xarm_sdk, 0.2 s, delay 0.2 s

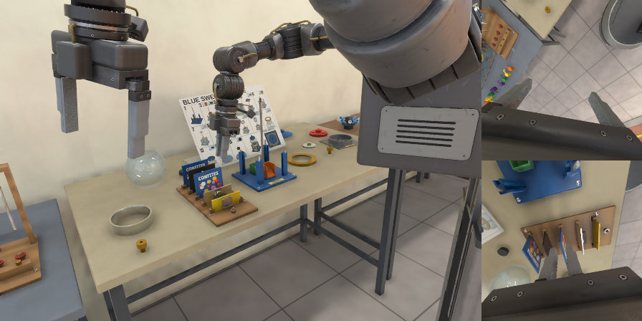R 577 -137 138, 11 18 -98, -86 50 0, 18. L 423 402 382, 19 9 -98, -98 1 -19, 110. Base. Camera 71 676 497, 44 -82 -37, -89 -45 -7
right.set_servo_cartesian([577.4, -137.1, 138.4, -179.8, 12.1, -120.2])
right.set_gripper_position(135)
left.set_servo_cartesian([423.3, 401.6, 381.7, -168.8, 4.9, -89.6])
left.set_gripper_position(850)
base.move(0.0, 0.0, 0.0)

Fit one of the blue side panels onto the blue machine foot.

right.set_servo_cartesian([583.7, -126.9, 127.8, -179.8, 12.1, -120.1])
right.set_gripper_position(182)
left.set_servo_cartesian([423.1, 401.4, 381.9, -168.8, 4.9, -89.6])
base.move(0.2, 0.0, 0.0)
